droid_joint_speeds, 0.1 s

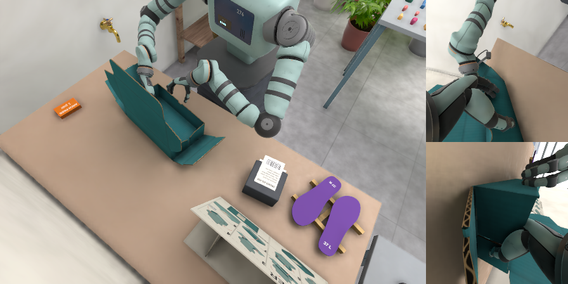R joints 25 46 -38 117 45 -47 -39, 491 -129 838, 79 -4 -61, 0 100 -7, 0, tips 8 28 104, 17 38 104, 5 39 102. L joints 51 33 -66 127 48 -80 38, 358 -36 860, 32 0 -95, -25 96 -8, 57, tips 13 -4 104, 18 -75 106, 3 -72 106. Torso joints 236. Base. Camera 784 511 1645, -41 -32 -86, -69 72 6

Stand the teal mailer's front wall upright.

[-0.08, -0.09, 0.02, 0.00, -0.22, 0.07, -0.03, 1.00, 0.000, 0.000, 0.000, 0.000, 0.000, 0.000, 0.000, 0.000, 0.000, 0.00, -0.01, 0.00, -0.01, 0.00, 0.00, 0.00, 0.27, 0.000, 0.000, 0.000, 0.000, 0.000, 0.000, -0.010, -0.015, -0.006, 0.000, 0.000, 0.000, 0.00]
